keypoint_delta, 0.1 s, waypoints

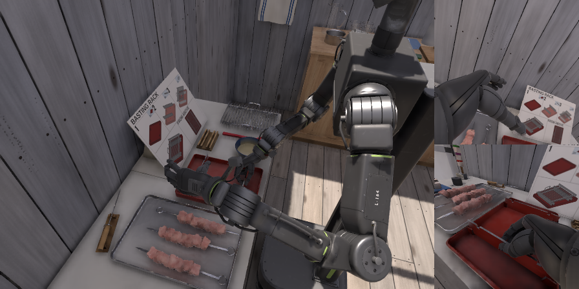R 113 814 671, -4 84 -55, -99 2 10, 0, tips 14 35 104, 17 48 104, 4 46 101, -8 34 55, -18 33 50. L -66 515 485, -14 37 92, 99 10 11, 81, tips 13 10 103, 18 -89 104, 3 -90 105, -11 -90 102, -24 -88 86. Base. Camera 858, 1 68 74, 100 -1 0

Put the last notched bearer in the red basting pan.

R501504500498500500498500500t501510497i500495498m500496498r500500500l500501500 L500500500500500500500500500t500500500 B500500500
